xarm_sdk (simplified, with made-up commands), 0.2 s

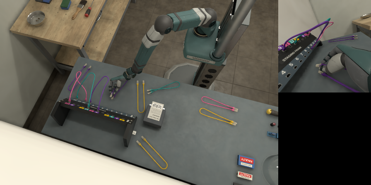R 532 537 888, 6 88 -47, 100 -7 -1, 1, tips 15 36 124, 16 59 126, 6 45 63. Base. Camera 148 935 2090, 16 -34 -93, -95 -30 -5
arm.set_servo_cartesian([531.7, 536.8, 887.5, -178.8, -62.1, 84.9])
arm.set_gripper_position(11)
arm.move_thumb(14.5, 36.1, 124.5)
arm.move_index(15.6, 59.3, 126.2)
arm.move_middle(6.2, 45.4, 63.0)
base.move(0.0, 0.0, 0.0)

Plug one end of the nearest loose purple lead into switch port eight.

arm.set_servo_cartesian([560.2, 554.0, 899.4, -179.4, -58.5, 86.0])
arm.set_gripper_position(0)
arm.move_thumb(16.5, 46.1, 121.5)
arm.move_index(17.6, 48.3, 122.2)
arm.move_middle(6.2, 45.4, 62.9)
